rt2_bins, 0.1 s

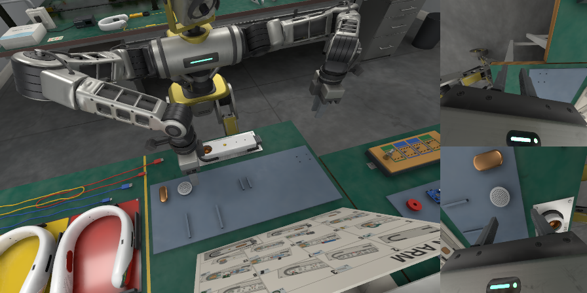R 405 -116 813, -1 0 -100, -100 1 1, 70. L 331 332 855, 0 0 -100, 97 -26 0, 26. Base. Camera 754 -96 1325, -62 13 -77, 27 96 -6

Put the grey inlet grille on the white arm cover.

0 133 120 124 128 128 128 94 128 128 128 128 128 128 196 128 128 128
